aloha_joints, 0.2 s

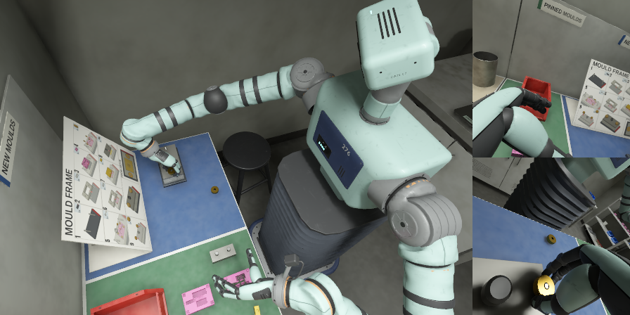R joints 64 36 -42 42 142 -135 -73, 527 -256 866, 0 1 -100, -73 68 1, 24, tips 13 21 105, 21 58 106, 6 56 106. L joints 13 54 -9 136 64 -62 113, 439 167 1028, 21 -87 -44, -94 -30 15, 81, tips 13 10 103, 18 -89 104, 3 -89 105. Torso joints 265. Base. Camera 512 308 1682, -23 -54 -81, -94 34 4
[0.229, 0.940, -0.154, 2.373, 1.118, -1.075, 1.972, 1.00, 0.013, 0.010, 0.103, 0.018, -0.089, 0.104, 0.003, -0.089, 0.105, 1.113, 0.633, -0.735, 0.727, 2.487, -2.355, -1.267, 0.29, 0.013, 0.021, 0.105, 0.021, 0.058, 0.106, 0.006, 0.056, 0.106, 0.265, 0.000, 0.000, 0.000]

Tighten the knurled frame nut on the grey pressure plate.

[0.228, 0.940, -0.153, 2.375, 1.118, -1.076, 1.973, 1.00, 0.013, 0.010, 0.103, 0.018, -0.089, 0.104, 0.003, -0.089, 0.105, 0.995, 0.734, -0.668, 0.948, 2.377, -2.066, -1.085, 0.09, 0.013, 0.032, 0.102, 0.020, 0.054, 0.105, 0.006, 0.052, 0.104, 0.265, 0.000, 0.000, 0.000]
